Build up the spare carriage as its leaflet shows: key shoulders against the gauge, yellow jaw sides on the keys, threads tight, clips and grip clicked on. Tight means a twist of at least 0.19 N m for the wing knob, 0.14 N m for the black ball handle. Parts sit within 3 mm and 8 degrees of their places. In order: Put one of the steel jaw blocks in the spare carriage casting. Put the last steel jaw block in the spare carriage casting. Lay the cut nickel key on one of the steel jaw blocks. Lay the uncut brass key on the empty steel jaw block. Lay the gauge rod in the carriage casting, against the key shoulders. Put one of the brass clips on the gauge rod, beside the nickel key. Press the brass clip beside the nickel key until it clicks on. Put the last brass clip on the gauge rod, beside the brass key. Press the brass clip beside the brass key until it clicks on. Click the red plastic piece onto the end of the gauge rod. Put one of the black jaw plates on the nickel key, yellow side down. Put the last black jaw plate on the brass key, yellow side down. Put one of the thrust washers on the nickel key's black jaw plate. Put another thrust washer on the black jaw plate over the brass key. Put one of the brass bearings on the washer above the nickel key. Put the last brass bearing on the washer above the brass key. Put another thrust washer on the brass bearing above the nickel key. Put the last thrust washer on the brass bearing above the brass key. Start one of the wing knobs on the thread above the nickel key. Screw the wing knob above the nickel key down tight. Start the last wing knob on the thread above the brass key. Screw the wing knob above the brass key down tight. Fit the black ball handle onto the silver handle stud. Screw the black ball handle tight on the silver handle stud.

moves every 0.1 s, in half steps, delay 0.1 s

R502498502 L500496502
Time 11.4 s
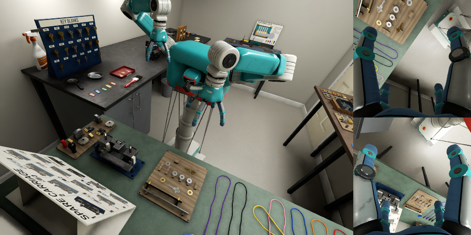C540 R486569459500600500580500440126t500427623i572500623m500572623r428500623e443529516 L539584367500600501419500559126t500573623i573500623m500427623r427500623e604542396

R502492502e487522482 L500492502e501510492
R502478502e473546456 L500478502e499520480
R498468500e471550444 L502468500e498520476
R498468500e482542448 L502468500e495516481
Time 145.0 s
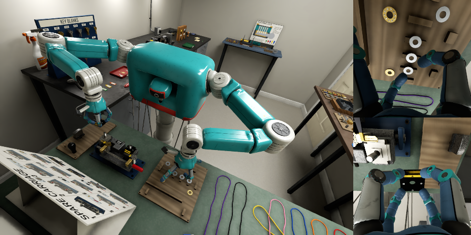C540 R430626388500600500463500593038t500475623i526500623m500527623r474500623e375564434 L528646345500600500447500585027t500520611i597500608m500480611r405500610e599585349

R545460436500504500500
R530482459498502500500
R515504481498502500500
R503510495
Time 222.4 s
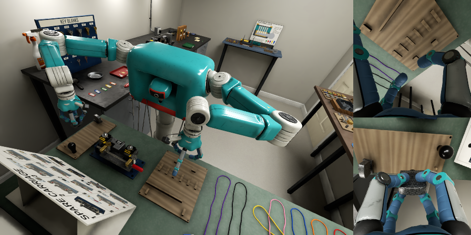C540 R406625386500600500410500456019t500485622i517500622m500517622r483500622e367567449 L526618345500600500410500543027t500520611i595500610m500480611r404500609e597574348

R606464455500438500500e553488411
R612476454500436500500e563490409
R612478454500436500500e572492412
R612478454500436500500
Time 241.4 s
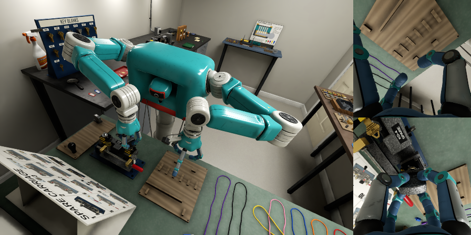C540 R470622359500600500598500482016t500485623i520500623m500514623r481500622e417553406 L526618344500600500410500543027t500520611i595500610m500480611r404500609e597574348

hold
Rt500513493i482499491m501482490r516499492
Rt500504498i494500498m500494497r506500498
R501496506500496500500t500499500i501500500m500501500r499500500
Rt500498500i502500500m500502500r498500500
Rt500497500i503500500m500503500r497500500
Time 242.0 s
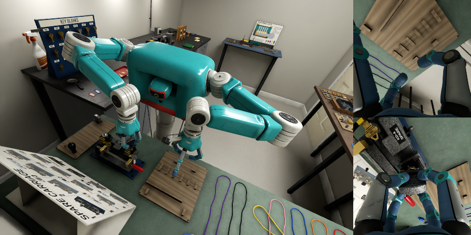C540 R470622359500600499598500480019t500484623i521500623m500516623r479500623e417553407 L526618344500600500410500543027t500520611i595500610m500480611r404500609e598574348

R501496504502490500500t500496500i504500500m500503500r497500500
R501496504502450500500t500487500i512500500m500514500r488500500
R500498502500408500500i509500500m500515499r487500500
R500498502498390500500i505500500m500515499r492500500
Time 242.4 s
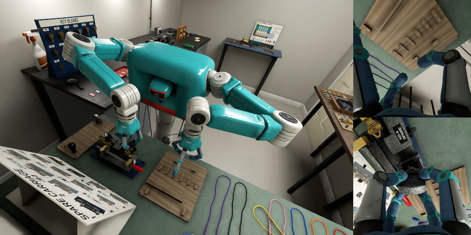C540 R470622359500600500600500497030t500478623i526500623m500521624r475500623e417554406 L526618345500600500410500543027t500520611i595500610m500480611r404500609e598574348

R500498502498388500500t500497500m500510499r499500500
R502496502500386500500i499500500m500502500r503500500
R502496502500386500500m500497500
R500498502500386500500m500495501
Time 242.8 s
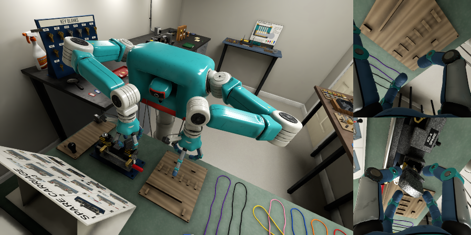C540 R470622359500600500577500564052t500470623i531500623m500535623r467500623e416557406 L526618345500600500410500543027t500520611i595500610m500480611r404500609e598574348

R500498502500386500500
R502498502500388498500
R500498502500388498500m500499500
R500496502498386500500
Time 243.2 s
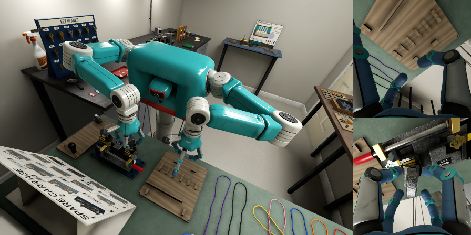C540 R470622359500600500502500600048t500470623i530500623m500531623r469500623e415561405 L526618345500600500410500543027t500520611i595500610m500480611r404500609e598574348

R500496502498386500500
R502498502500386500500
R500498502500386500500
R500498502500386500500
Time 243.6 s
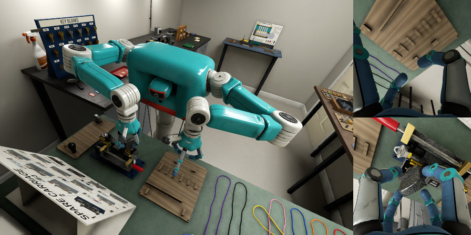C540 R470622359500600500426500567048t500470623i530500623m500530623r470500623e415563405 L526618345500600500410500543027t500520611i595500610m500480611r404500609e598574348

R500498502500388500500
R502498502500388500500
R502496502500386498500
R500496502500386498500
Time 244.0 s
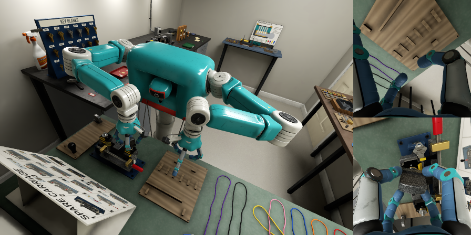C540 R470622359500600500402500478048t500470623i530500623m500530623r470500623e414565405 L526618345500600500410500543027t500520611i595500610m500480611r404500609e598574348

R498498502500386500500
R500498502500386500500
R502498502500394500500
R500496500498434500500
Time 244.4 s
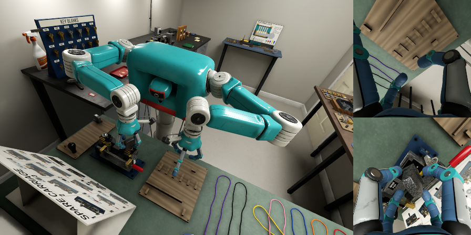C540 R470622359500600500444500417048t500470623i530500623m500530623r470500623e414567405 L526618345500600500410500543027t500520611i595500610m500480611r404500609e598574348

hold
R500496502500496500500
hold
hold
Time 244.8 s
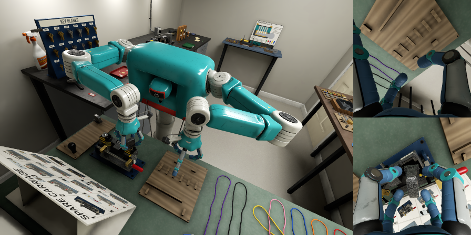C540 R470622359500600500481500402048t500470623i530500623m500530623r470500623e414568405 L526618345500600500410500543027t500520611i595500610m500480611r404500609e598574348

R500498502500502500500t500505500i496500500m500495500r504500500
Ri495500500r505500500
R500498502500502500500t500506500m500495500
Rt500506500i495500500m500494500r505500500
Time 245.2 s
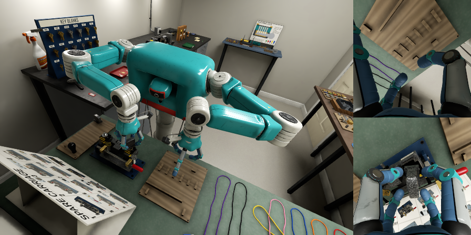C540 R470622359500600500480500402044t500472623i529500623m500529623r471500623e414568405 L526618345500600500410500543027t500520611i595500610m500480611r404500609e598574348

R500498502500502500500t500505500i495500500m500494500r505500500
R500498502500510500500t500505500i495500500m500497500r505500500
R500498502500550500500t500506500i495500500m500500499r505500500
R500498502500592500500t500501500i495500500r505500500
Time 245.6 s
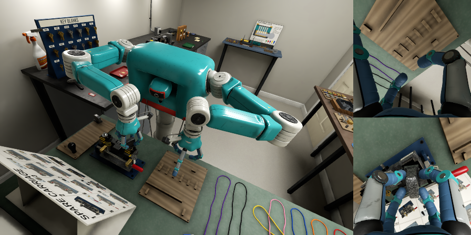C540 R470622359500600500478500402033t500478623i523500623m500524624r477500623e414568405 L526618345500600500410500543027t500520611i595500610m500480611r404500609e598574348

R500496502500610500500i495500500r505500500
R500496502500614500500t500499499i495500500r505500500
R500498502500616500500i494500500r505500500
R500498502500616502500i500500499r505500500
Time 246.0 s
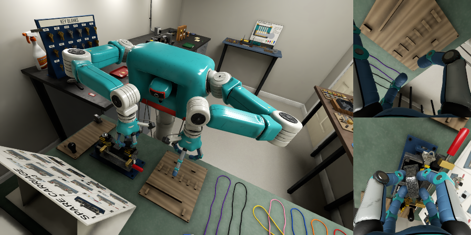C540 R470622359500600500423500437033t500479624i519500624m500525623r482500623e414566405 L526618345500600500410500543027t500520611i595500610m500480611r404500609e598574348

R502498502500616502500r506500500
R502498502500616500500t500513495i483500491m500484494r515500492
R500496502500616500500t500521489i470500482m500472485r526500482
R500496500500616500500t500522487i468500479m500469482r529500478
